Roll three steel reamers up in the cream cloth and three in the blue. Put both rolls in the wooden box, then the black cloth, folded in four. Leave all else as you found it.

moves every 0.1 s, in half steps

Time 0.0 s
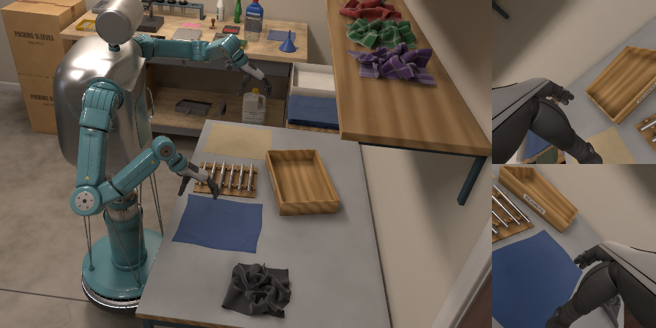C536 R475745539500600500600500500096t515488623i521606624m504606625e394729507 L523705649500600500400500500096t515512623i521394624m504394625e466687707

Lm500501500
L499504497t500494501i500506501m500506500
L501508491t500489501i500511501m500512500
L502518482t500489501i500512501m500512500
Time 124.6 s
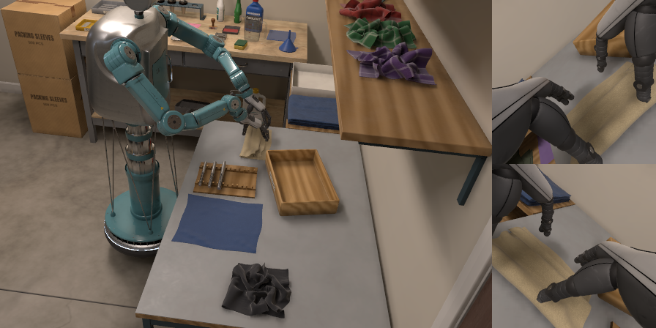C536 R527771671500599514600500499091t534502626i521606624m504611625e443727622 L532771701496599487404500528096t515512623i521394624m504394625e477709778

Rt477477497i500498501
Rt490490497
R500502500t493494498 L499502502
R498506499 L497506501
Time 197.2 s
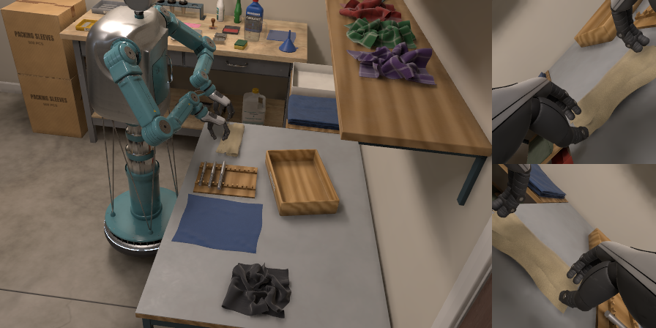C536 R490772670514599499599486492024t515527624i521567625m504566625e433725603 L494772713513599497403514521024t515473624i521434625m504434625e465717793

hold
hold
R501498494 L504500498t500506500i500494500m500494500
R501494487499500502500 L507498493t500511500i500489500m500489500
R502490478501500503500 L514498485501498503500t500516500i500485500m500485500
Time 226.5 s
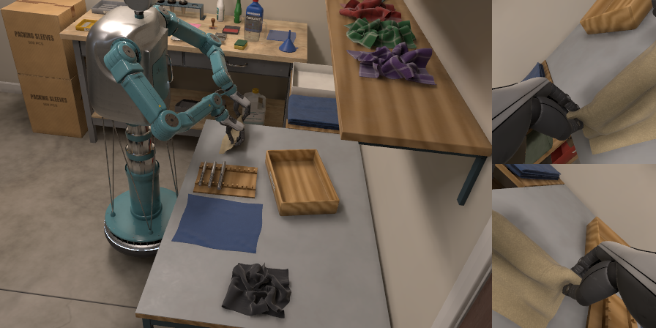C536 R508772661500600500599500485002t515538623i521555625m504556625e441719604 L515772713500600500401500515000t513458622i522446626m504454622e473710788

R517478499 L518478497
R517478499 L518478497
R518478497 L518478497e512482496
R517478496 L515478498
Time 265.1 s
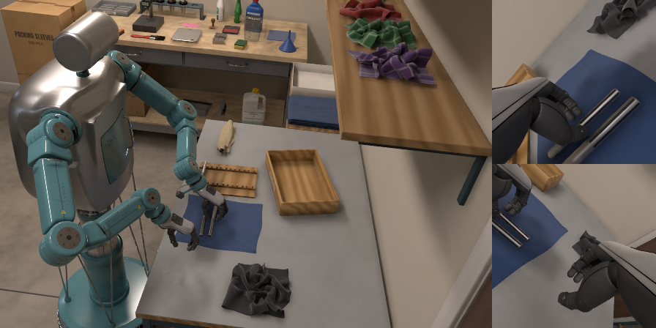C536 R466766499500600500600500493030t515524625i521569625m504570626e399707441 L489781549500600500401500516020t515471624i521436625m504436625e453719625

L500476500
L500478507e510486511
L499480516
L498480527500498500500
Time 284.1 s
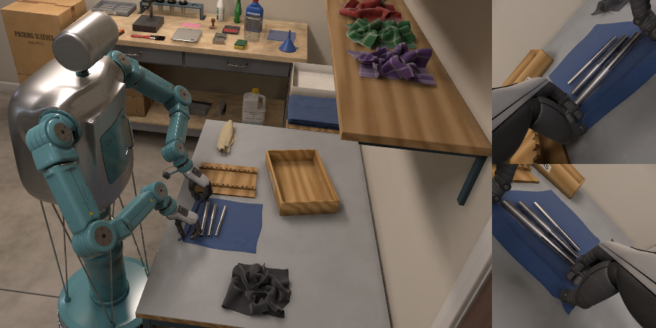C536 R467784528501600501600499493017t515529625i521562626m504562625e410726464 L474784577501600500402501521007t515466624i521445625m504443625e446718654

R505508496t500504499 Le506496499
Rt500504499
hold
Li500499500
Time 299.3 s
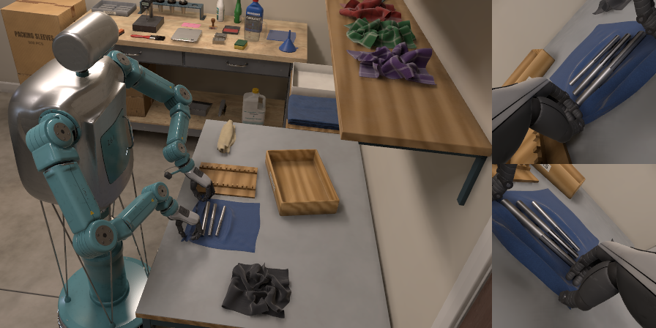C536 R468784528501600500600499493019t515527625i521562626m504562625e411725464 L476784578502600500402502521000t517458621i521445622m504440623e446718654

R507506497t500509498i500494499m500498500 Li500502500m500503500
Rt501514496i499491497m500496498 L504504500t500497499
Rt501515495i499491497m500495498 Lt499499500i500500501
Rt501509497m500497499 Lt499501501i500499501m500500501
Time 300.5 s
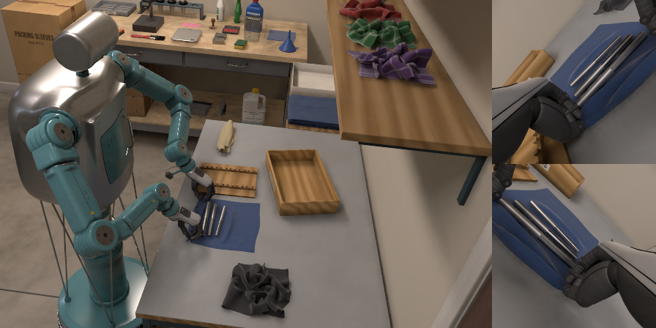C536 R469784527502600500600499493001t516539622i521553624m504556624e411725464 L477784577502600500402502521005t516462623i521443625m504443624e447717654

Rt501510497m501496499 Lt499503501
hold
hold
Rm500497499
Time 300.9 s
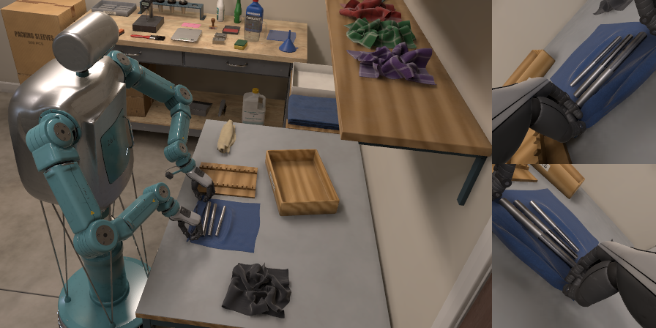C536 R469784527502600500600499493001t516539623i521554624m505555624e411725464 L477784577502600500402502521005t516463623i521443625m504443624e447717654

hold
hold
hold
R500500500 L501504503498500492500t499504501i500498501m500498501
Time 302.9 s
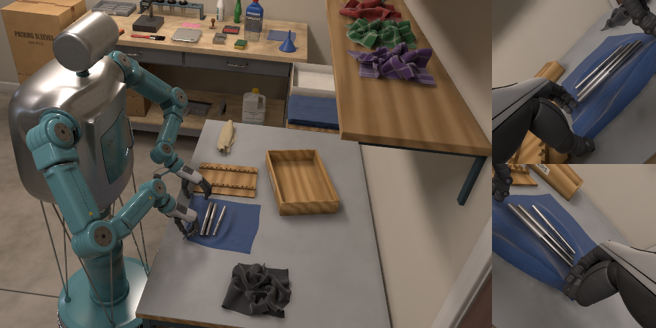C536 R466780527501600500600499493001t516539623i521554624m504555624e410725462 L472782578520598496404521521059t515492625i521418625m504418626e441721657

R494498501 L492506502501500506500t500502500
Lt500502500
R497500501 L494504501501500503500t500502500
Lt500501500
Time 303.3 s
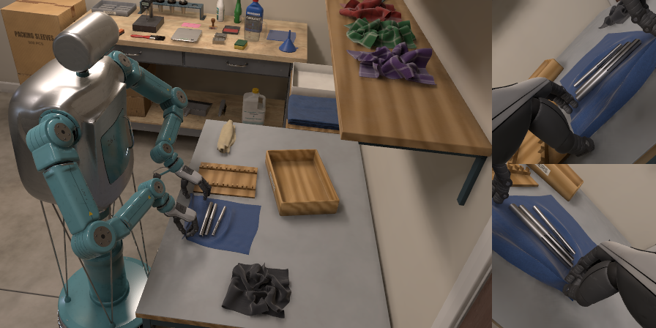C536 R466780528501600500600499493001t516539623i521554624m504555624e410725462 L471782578517598496404518521058t514491625i521418625m504418626e441721657

L497504501t501501500
hold
Lt501500500
hold
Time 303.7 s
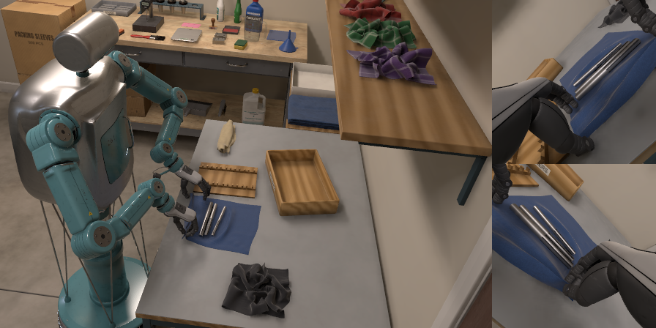C536 R465780528501600500600499493001t516539623i521554624m504555624e410725462 L470782578517598496404517521057t514490625i521418625m504418626e441721657

Lt501500500
Lt501499500
hold
hold
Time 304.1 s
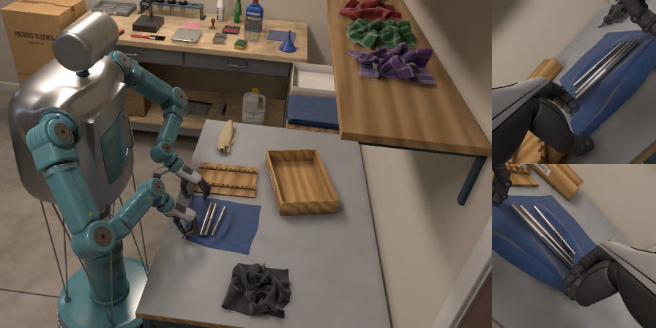C536 R465780528501600500600499493001t516539623i521554624m504555624e410725462 L470782578517599496404517521057t515490624i521418625m504418626e441721657

Lt501499500
Lt502498500
hold
hold
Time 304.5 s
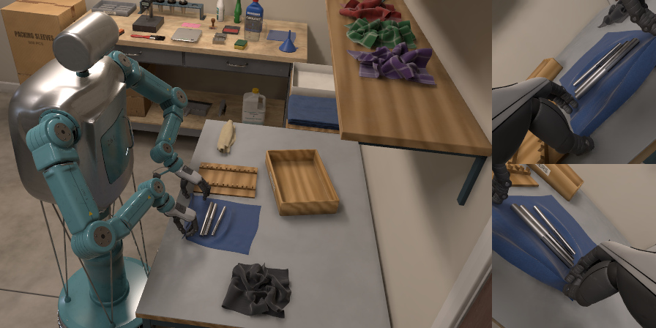C536 R465780528501600500600499493001t516539623i521554624m504555624e410725462 L470782578517599496404517521056t515489624i521418625m504418626e441721657

hold
Lt501498500
hold
hold
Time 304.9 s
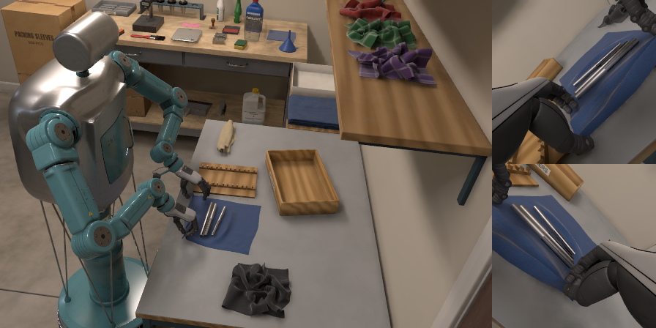C536 R465780528501600500600499493001t516539623i521554624m504555624e410725462 L470782578517599496404517521056t515489624i521418625m504418626e441721657

hold
hold
Lt501498500
L500504500502500501500t501503500i500496501m500495500
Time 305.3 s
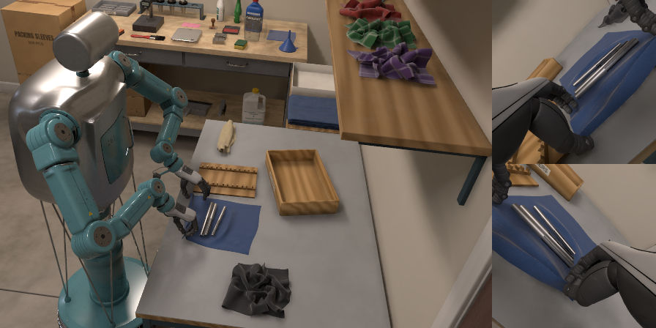C536 R465780528501600500600499493001t516539623i521554624m504555624e410725462 L470782578517599496404517521056t515488624i521418625m504418626e441721657

L503504499501500506500t501504500
L507506497503500511500t501505500i500497500
L507508497503500514500t500505500
L506508499502500513500t501505500
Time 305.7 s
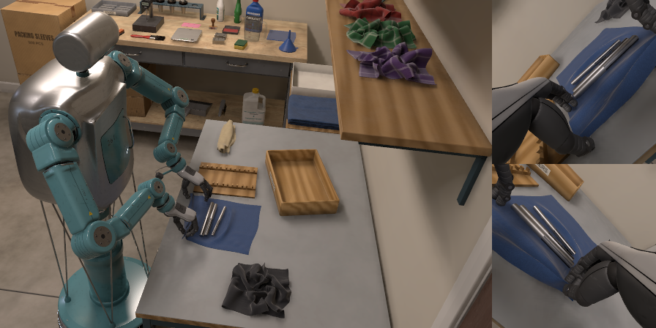C536 R465780528501600500600499493001t516539623i521554624m504555624e410725462 L471783578510600498403510521062t515491624i521414625m504414625e443720656

L503506499502500513500t501505500
L501506498503500511500
L501506498502500508500t500504500
hold
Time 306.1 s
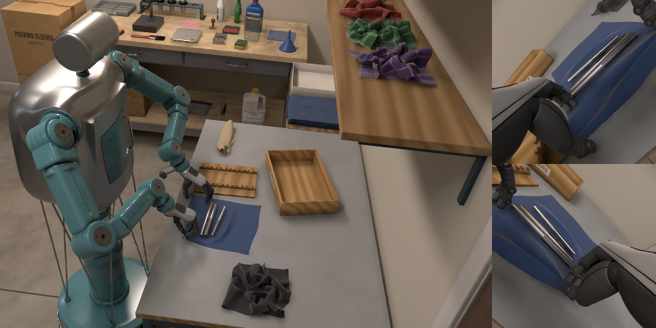C536 R465780528501600500600499493001t516539623i521554624m504555624e410725462 L472784578502600500402502521066t516495624i521413625m504414625e444719655

Lt500501500
Lt499498500
hold
Lt499497500
Lt500495500i500505500m500504500
L503504499t500494500m500505500
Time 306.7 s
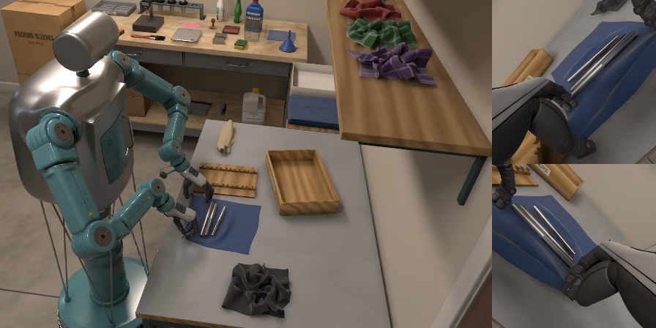C536 R465780528501600500600499493001t516539623i521554624m504555624e410725462 L472784578502600500402502521063t515493624i521416625m504415625e444719655

L504504500t500494500i500505500m500505500e507494497
L507504500t500494500i500505500m500505500
L507504500t500495500i500505500m500505500
L506504501t500495500i500505500m500505500
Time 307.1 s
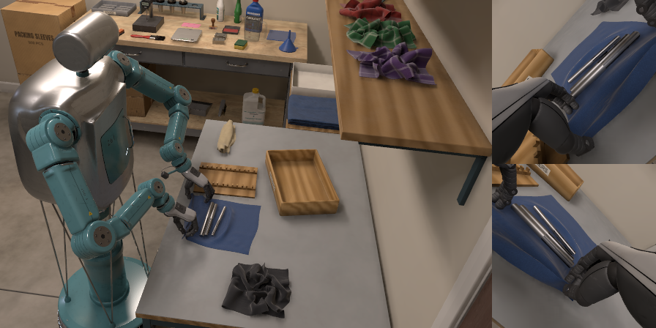C536 R465780528501600500600499493001t516539623i521554624m504555624e409725462 L473784578501600500402501521053t515489624i521422625m504421625e446718655

L506504501t500495500i500505500m500505500
L506504501t500495500i500505500m500505500
L506504501t500495500i500505500m500504500
L507504500t500495500i500505500m500504500
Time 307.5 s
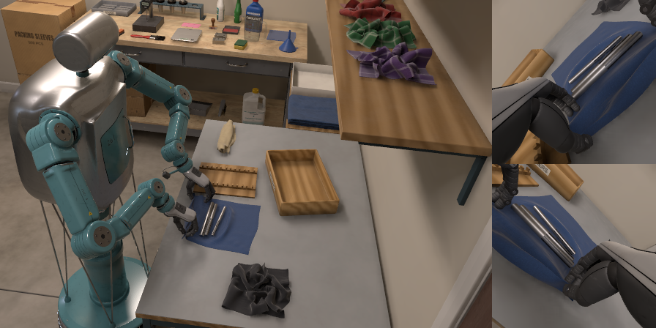C536 R465780528501600500600499493001t516539623i521554624m504555624e409725462 L474784578501600500402501521044t515485624i521427625m504426625e446718655

L507504500t500495500i500505500m500504500
L506504501t500495500i500505500m500504500
L508504503t500495500i500505500m500504500
L508504503t500495500i500505500m500504500
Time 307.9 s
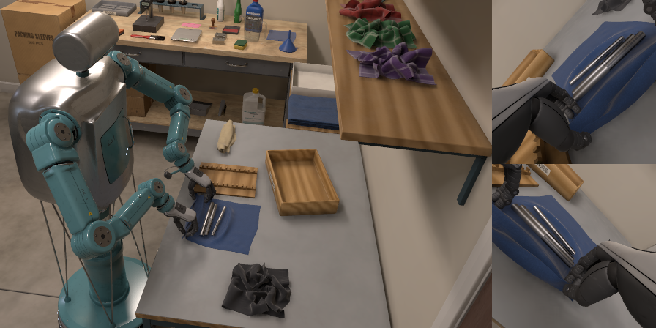C536 R465780528501600500600499493001t516539623i521554624m504555624e409725462 L476784577501600499402501521034t515481624i521433625m504431625e446718654

L506504501t500495500i500505500m500504500
L506504501t500495500i500505500m500504500
L506504501t500495500i500506500m500504501
L506504501t500495500i500506500m500504501
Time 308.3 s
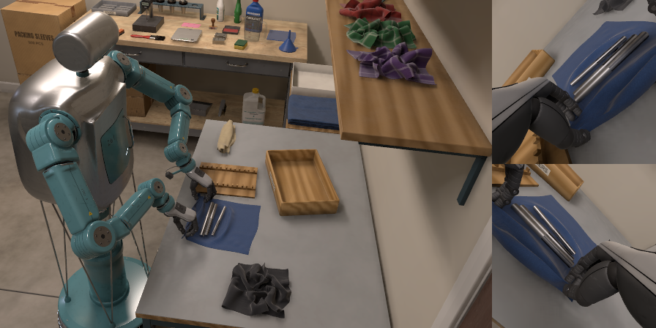C536 R465780528501600500600499493001t516539623i521554624m504555624e409725462 L477784577501600499402502521024t515477625i522439626m504436625e447717654

L506504501t500494500i500506500m500505500
L506504501t500494500i499507500m500505500
L506506501t500494500i499507500m500505500
L506506501t500494500i500508499m500505500
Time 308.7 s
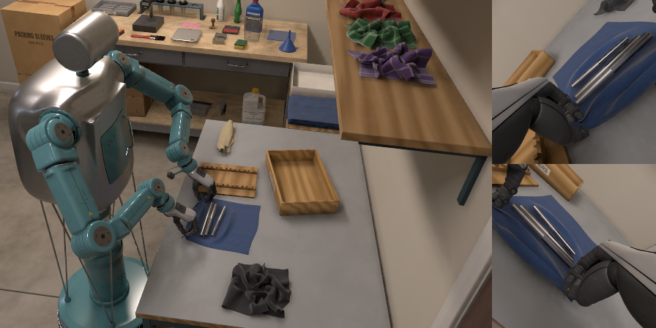C536 R465780528501600500600499493001t516539623i521554624m504555624e410725462 L478784577502600499402502521014t516472625i521445626m504442626e447717654

L505506503t499493500i500508499m500505500
Lt499492499i500507498m500505500
Lt499491499m500506499
L501506503t499493499m500506499
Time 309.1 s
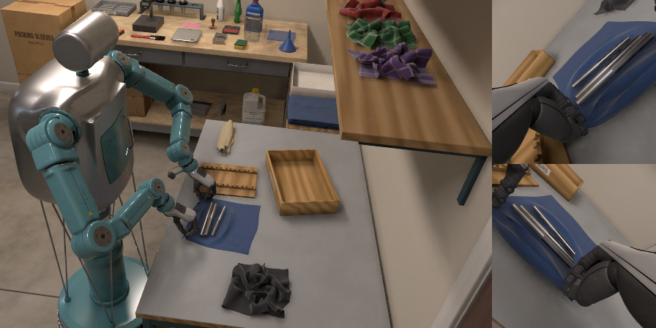C536 R465780528501600500600499493001t516539623i521554624m504555624e410725462 L479784577501600499402501521003t515468625i521452625m504448626e447717654

Lt500497499m500506499
Lt500494498i500502499m500501499
Lt500487497i499506498m500503498
Lt501481494i499509496m500504497
Lt502478493i498510495m500506497
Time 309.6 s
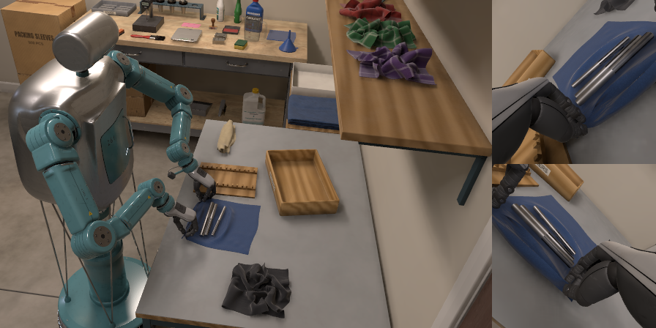C536 R465780528501600500600499493001t516539623i521554624m504555624e410725462 L479784577501600499402501521001t515467625i522453625m504449625e447717654

hold
hold
hold
hold
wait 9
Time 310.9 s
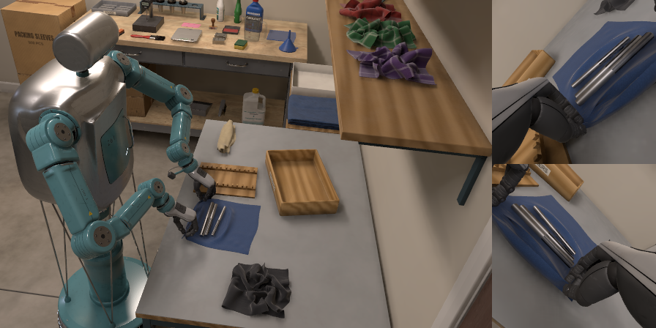C536 R465780528501600500600499493001t516539623i521554624m504555624e410725462 L479784577501600499402501521000t513466625i517452624m504450625e447717654

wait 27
R501500498
L499502502
R501498498 L498500503
R503496499 L498498503
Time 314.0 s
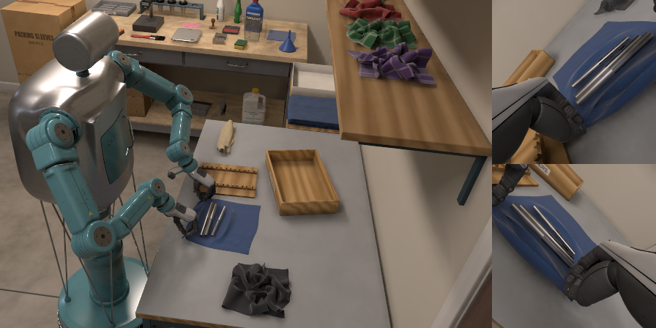C536 R466780528501600500600499493001t516539623i521554624m504555624e410725462 L479784577501600499402501521000t513466625i517452624m504450625e447717654

R503496499 L499494502
R503496499 L499492502
R503496499 L499492502
R503496499 L499492502
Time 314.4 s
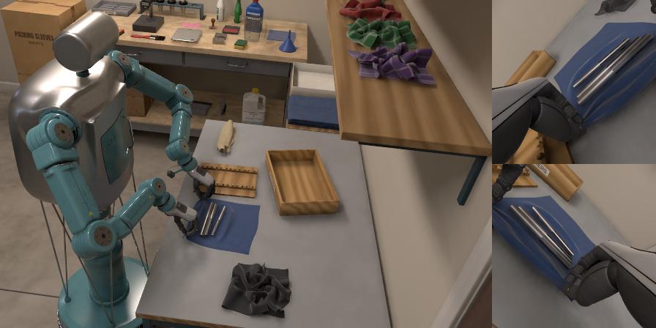C536 R466779528501600500600499493000t516539623i521554624m504555624e410725462 L478782577501600500402501521000t513466625i517452624m504450625e447717654

R503496499 L500490500
R506494499 L500488500
R506494499 L497486501
R506494499t501510497m500497499 L497484501
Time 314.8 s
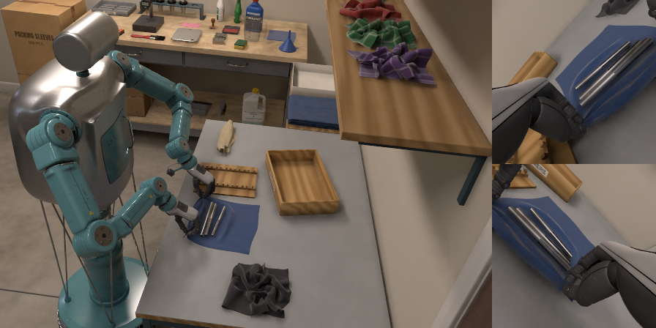C536 R467778527501600500600499493000t516539623i521554624m504555624e411724462 L478780577502600500402502521000t513466625i517452624m504450625e447716655

R506492499 L498484499
R506492499i500491497 L500484500
R506494499m500496498 L499486502
R504494500t501511496 L499488502e508490503
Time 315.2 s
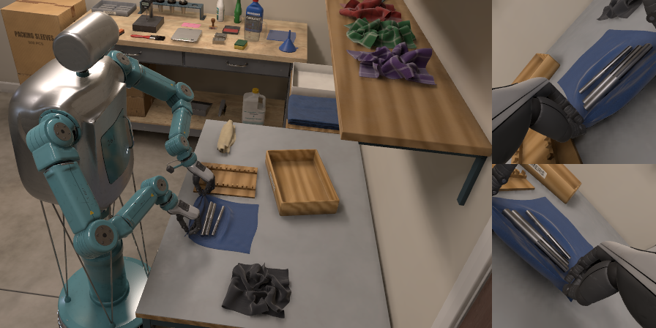C536 R468777527501600500600499493000t516539623i521554624m504555625e411724462 L478777577502600500402502521000t513466625i517452624m504450625e448715655

R503496499 L500490500
R503498499i499491497 L500492500
hold
hold
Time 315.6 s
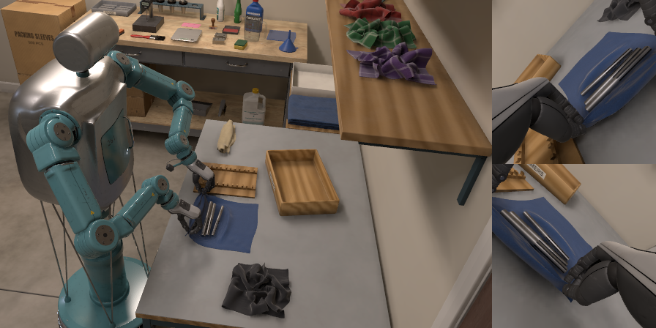C536 R469776527501600500600499493000t516539623i521553625m504554624e412724462 L478775577501600500402502521000t513466625i517452624m504450625e449714655

Rm500496499
hold
hold
Ri499490496
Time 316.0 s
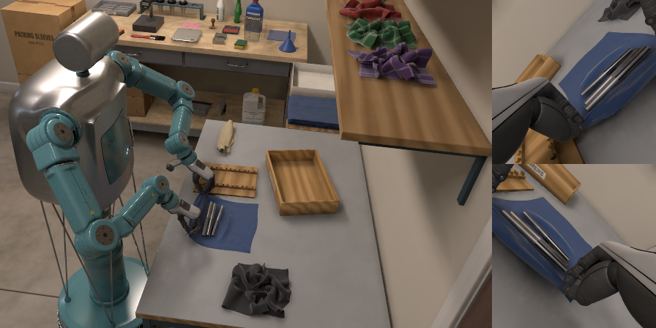C536 R469776527501600500600499493000t516538623i521553625m504554625e412724462 L478775577501600500402501521000t513466625i517452624m504450625e449714655

Rm500496498
hold
Rt501513495
hold
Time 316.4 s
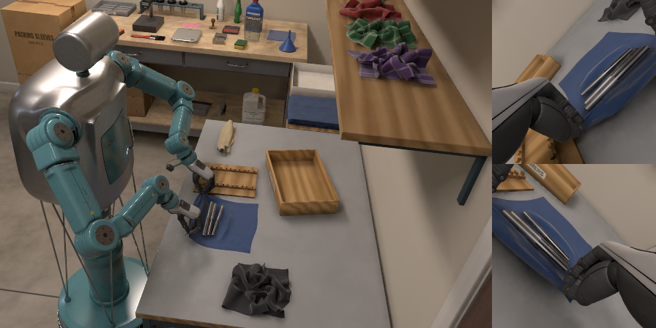C536 R469776527501600500600499493000t516538623i522553625m504554624e412724462 L478775577501600500402501521000t513466625i517452624m504450625e449714655

hold
hold
hold
hold
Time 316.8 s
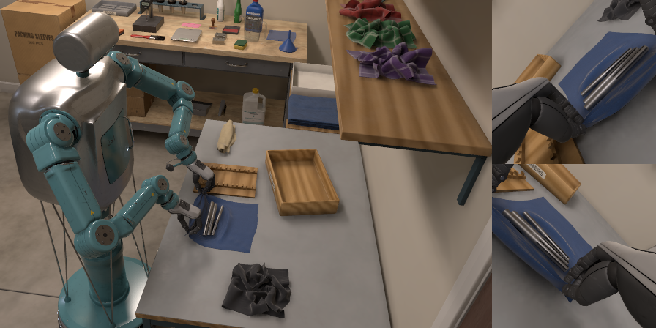C536 R469776527501600500600499493000t516538623i522553625m504553624e412724462 L478775577501600500402501521000t513466625i517452624m504450625e449714655

hold
hold
hold
hold
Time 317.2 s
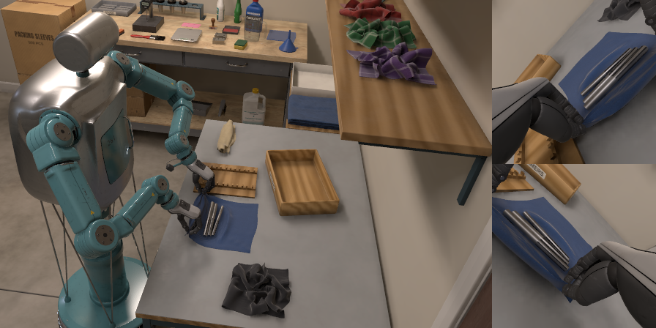C536 R469776527501600500600499493000t516538623i522553625m504553624e412724462 L478775577501600500402501521000t513466625i517452624m504450625e449714655

hold
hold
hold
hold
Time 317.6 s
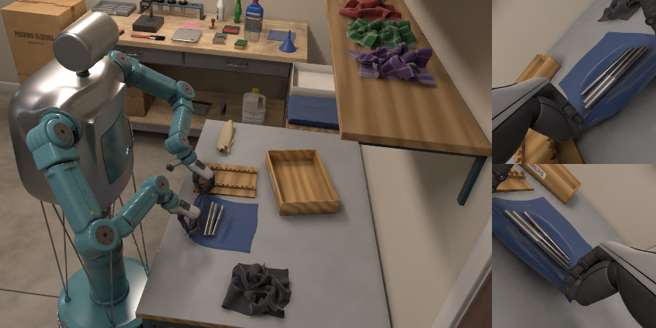C536 R469776527501600500600499493000t516538623i522553625m504553624e412724462 L478775577501600500402501521000t513466625i517452624m504450625e449714655

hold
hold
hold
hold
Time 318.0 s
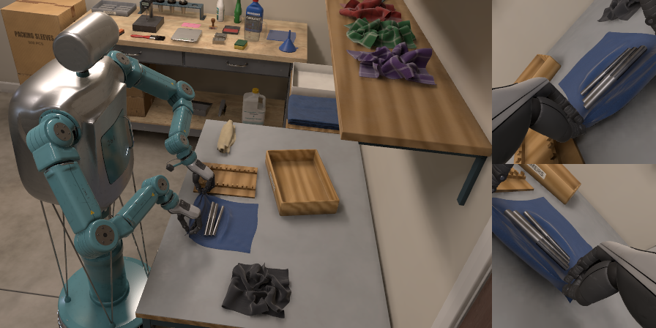C536 R469776527501600500600499493000t516538623i522553625m504553624e412724462 L478775577501600500402501521000t513466625i517452624m504450625e449714655

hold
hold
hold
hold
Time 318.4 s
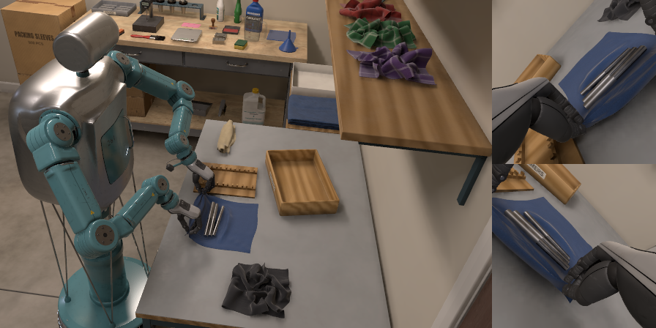C536 R469776527501600500600499493000t516538623i522553625m504553624e412724462 L478775577501600500402501521000t513466625i517452624m504450625e449714655

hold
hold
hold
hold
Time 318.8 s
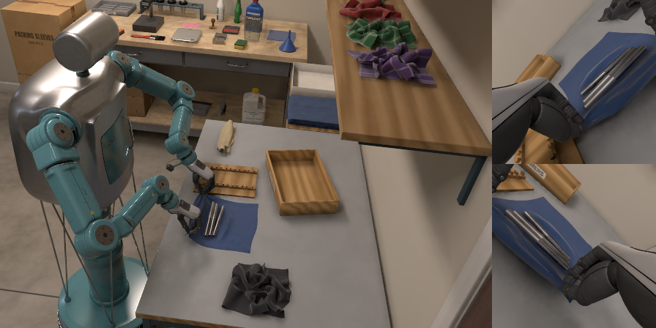C536 R469776527501600500600499493000t516538623i522553625m504553624e412724462 L478775577501600500402501521000t513466625i517452624m504450625e449714655

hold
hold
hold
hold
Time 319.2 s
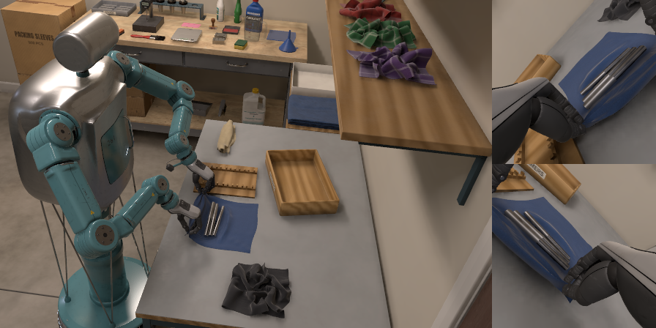C536 R469776527501600500600499493000t516538623i522553625m504553624e412724462 L478775577501600500402501521000t513466625i517452624m504450625e449714655

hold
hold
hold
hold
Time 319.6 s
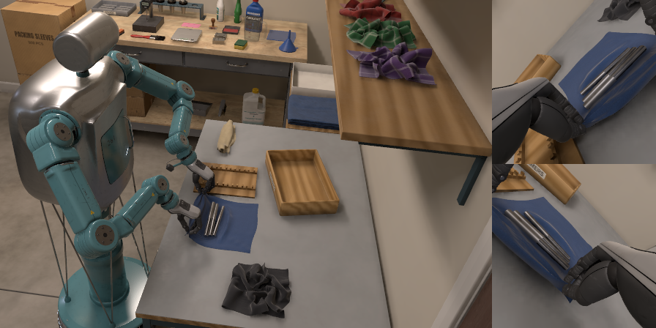C536 R469776527501600500600499493000t516538623i522553625m504553624e412724462 L478775577501600500402501521000t513466625i517452624m504450625e449714655

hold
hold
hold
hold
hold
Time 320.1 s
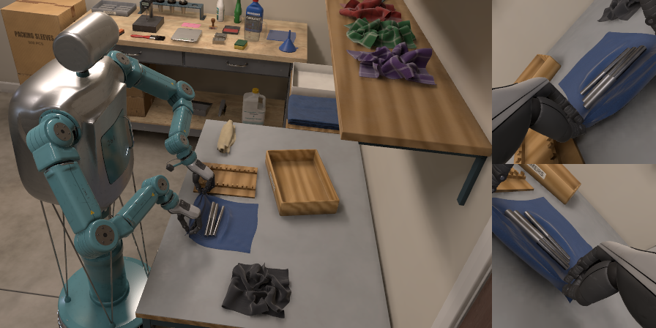C536 R469776527501600500600499493000t516538623i522553625m504553624e412724462 L478775577501600500402501521000t513466625i517452624m504450625e449714655

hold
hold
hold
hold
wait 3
